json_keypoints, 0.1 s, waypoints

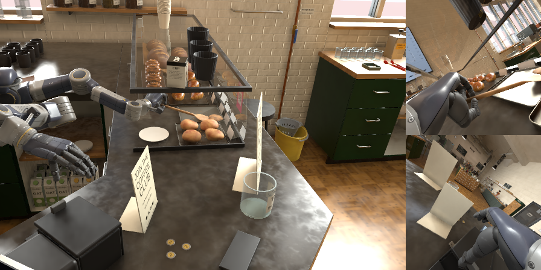R 458 -472 201, 36 -11 -93, 88 -29 38, 96, tips 15 -12 123, 21 106 124, 4 106 125, -13 107 122, -28 104 102. L 749 258 62, 47 55 -69, -31 -63 -71, 1, tips 18 -34 106, 19 -56 110, 7 -45 63, -10 -43 56, -22 -42 50. Camera 645 -1258 750, 17 86 -49, 98 -17 5
{"right": {"points": [415.1, -458.0, 312.0, 407.0, -455.1, 179.0, 509.2, -488.5, 222.6], "thumb": [15.0, -12.0, 123.1], "index": [21.1, 105.6, 124.2], "middle": [3.9, 106.3, 125.3], "ring": [-12.5, 106.7, 121.6], "little": [-28.1, 104.4, 102.2]}, "left": {"points": [693.2, 191.8, 144.7, 746.1, 251.3, 54.3, 752.6, 264.6, 69.2], "thumb": [18.4, -34.4, 106.4], "index": [18.7, -56.1, 109.9], "middle": [6.8, -44.7, 62.6], "ring": [-9.8, -43.1, 55.6], "little": [-21.7, -41.9, 50.4]}}

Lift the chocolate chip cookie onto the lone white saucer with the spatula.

{"right": {"points": [414.8, -457.6, 312.8, 406.3, -454.6, 179.8, 508.7, -487.8, 223.1]}, "left": {"points": [699.0, 178.6, 144.1, 746.1, 243.7, 54.5, 751.2, 256.7, 68.8], "thumb": [19.2, -51.6, 96.4], "index": [22.3, -38.8, 96.5], "middle": [6.8, -44.8, 62.5], "ring": [-9.9, -43.1, 55.5], "little": [-22.1, -41.7, 50.6]}}
